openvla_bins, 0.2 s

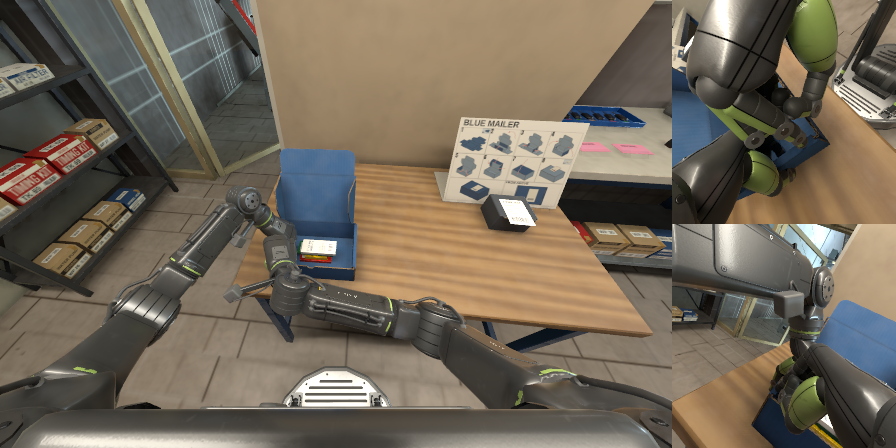R -179 89 622, -30 29 91, -18 -95 24, 0, tips 21 44 80, 17 47 124, 6 43 75, -10 40 66, -23 39 59. L -175 86 708, -25 57 78, -96 -22 -14, 0, tips 15 -34 124, 17 -52 122, 6 -45 63, -11 -44 57, -22 -42 51. Base. Head 0 50. Camera 624, 0 -64 -77

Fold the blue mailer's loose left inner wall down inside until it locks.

128 128 128 128 128 128 0 128 128 128 128 128 128 128 128 128 128 128 128 128 128 128 128 128 128 128 128 128 0 126 151 136 125 115 134 128 128 128 128 127 130 128 128 128 128 128 128 128 128
